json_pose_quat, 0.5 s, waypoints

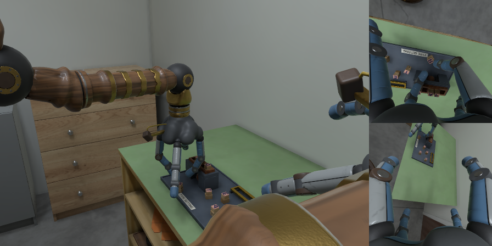R 621 -37 298, 15 75 -64, 97 -22 -3, 195, tips 0 -110 179, 109 0 179, 0 109 179, -109 0 179. L 512 465 76, 0 0 -100, -93 36 0, 27, tips 0 23 179, 143 0 160, 0 -24 179, -144 0 160. Camera 327 -293 508, 24 91 -34, 97 -26 -1
{"right": {"position": [0.621, -0.037, 0.298], "rotation": [0.275, -0.711, -0.560, -0.325], "gripper": 0.195, "thumb": [0.000, -0.110, 0.179], "index": [0.109, 0.000, 0.179], "middle": [0.000, 0.109, 0.179], "ring": [-0.109, 0.000, 0.179]}, "left": {"position": [0.512, 0.465, 0.076], "rotation": [0.001, -0.566, 0.824, 0.000], "gripper": 0.027, "thumb": [0.000, 0.023, 0.179], "index": [0.143, 0.000, 0.160], "middle": [0.000, -0.024, 0.179], "ring": [-0.144, 0.000, 0.160]}}

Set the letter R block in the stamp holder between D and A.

{"right": {"position": [0.622, -0.037, 0.297], "rotation": [0.275, -0.710, -0.561, -0.326]}, "left": {"position": [0.505, 0.463, 0.062], "rotation": [0.000, -0.550, 0.835, 0.000], "gripper": 0.028, "thumb": [0.000, 0.023, 0.178], "index": [0.146, 0.000, 0.158], "middle": [0.000, -0.023, 0.179], "ring": [-0.146, 0.000, 0.157]}}
